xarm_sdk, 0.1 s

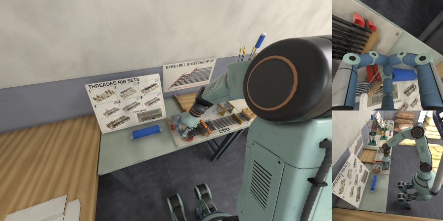R 396 -2 52, -3 41 -91, -4 91 41, 0, tips 0 -7 133, 7 4 133, -7 4 133. Base. Head -18 45. Camera 86 185 586, 67 -22 -71, -31 -95 0
arm.set_servo_cartesian([395.6, -1.6, 52.3, 156.0, -0.6, -176.9])
arm.set_gripper_position(0)
arm.move_thumb(0.0, -7.3, 133.2)
arm.move_index(6.6, 4.1, 133.3)
arm.move_middle(-6.9, 4.4, 133.1)
base.move(0.0, 0.0, 0.0)
head.move(-18.0, 45.0)

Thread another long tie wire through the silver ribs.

arm.set_servo_cartesian([401.0, -1.3, 52.3, 155.9, -0.6, -176.9])
arm.move_thumb(0.0, -2.9, 130.4)
arm.move_index(0.8, 0.2, 128.7)
arm.move_middle(-1.0, 0.4, 128.6)
base.move(0.0, 0.1, 0.0)
head.move(-17.9, 45.0)
